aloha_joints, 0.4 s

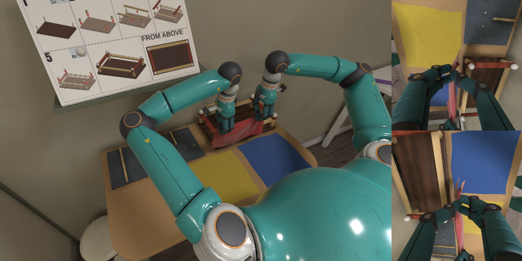R joints 122 64 -63 112 -76 100 75, 459 -122 205, 11 0 -99, -99 -4 -11, 0, tips 0 0 143, 12 11 145, -12 10 145. L joints 125 52 -65 107 -77 100 88, 454 46 205, 11 -1 -99, 99 5 11, 0, tips 0 -5 143, 12 -17 146, -12 -15 146. Torso joints 379. Base. Camera -29 322 719, 68 -24 -69, -36 -93 -3
[2.188, 0.900, -1.135, 1.863, -1.350, 1.746, 1.534, 0.00, 0.000, -0.005, 0.143, 0.012, -0.017, 0.146, -0.012, -0.015, 0.146, 2.122, 1.119, -1.101, 1.957, -1.325, 1.753, 1.313, 0.00, 0.000, 0.000, 0.143, 0.012, 0.011, 0.145, -0.012, 0.010, 0.145, 0.379, 0.000, 0.000, 0.000]

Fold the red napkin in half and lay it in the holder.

[2.243, 0.730, -1.166, 1.705, -1.411, 1.738, 1.547, 0.00, 0.000, -0.011, 0.139, 0.012, -0.010, 0.144, -0.012, -0.006, 0.143, 2.070, 1.272, -1.067, 1.970, -1.355, 1.755, 1.162, 0.00, 0.000, 0.008, 0.139, 0.012, 0.004, 0.143, -0.012, 0.003, 0.142, 0.379, 0.000, 0.000, 0.000]
